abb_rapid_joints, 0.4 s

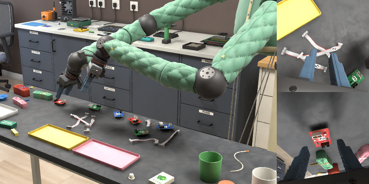R joints 61 18 -76 62 -148 80 -88, 1007 -133 860, 38 -35 -86, 68 73 0, 52. L joints 51 26 -60 92 30 -82 52, 909 81 958, 50 2 -87, -1 -100 -3, 24. Torso joints 836. Camera 942 1724 1521, -15 -93 -34, -99 16 0
T_ROB_R: MoveAbsJ [61.4,17.8,-76.3,62.4,-147.8,79.9,-88.3], vmax, fine, tool0;
T_ROB_R: g_MoveTo 52.2;
T_ROB_L: MoveAbsJ [50.9,26.4,-59.9,91.8,30.4,-81.7,51.7], vmax, fine, tool0;
T_ROB_L: g_MoveTo 23.7;
Set_torso [836.0];

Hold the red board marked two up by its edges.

T_ROB_R: MoveAbsJ [62.8,17.4,-80.2,59.3,-145.4,76.7,-87.3], vmax, fine, tool0;
T_ROB_L: MoveAbsJ [51.0,26.4,-59.9,91.7,30.4,-81.7,51.7], vmax, fine, tool0;
